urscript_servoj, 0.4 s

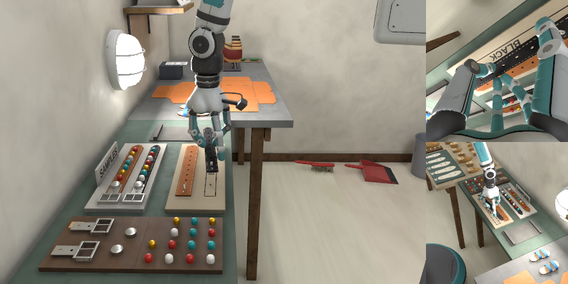R joints -4 58 106 0 15 -24, 529 37 67, 0 0 -100, 88 48 0, 16, tips 0 -17 147, 89 -29 145, 7 14 146, -9 13 147, -89 -29 145. Torso joints 867. Base. Camera 134 798 437, 41 -82 -40, -90 -44 -1
servoj([-0.0783, 1.0125, 1.8529, -0.0041, 0.2702, -0.4181])
rq_move(229)
set_thumb([0.000, -0.017, 0.147])
set_index([0.089, -0.029, 0.145])
set_middle([0.007, 0.014, 0.146])
set_ring([-0.009, 0.013, 0.147])
set_little([-0.089, -0.029, 0.145])
set_torso([0.867])
set_base([0.000, 0.000, 0.0000])

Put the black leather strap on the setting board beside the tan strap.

servoj([-0.1246, 0.9968, 1.9030, 0.0059, 0.2376, -0.3118])
rq_move(253)
set_thumb([0.000, -0.004, 0.140])
set_middle([0.003, 0.005, 0.142])
set_ring([-0.002, 0.003, 0.141])
set_little([-0.090, -0.029, 0.145])
set_base([0.000, 0.000, 0.0001])
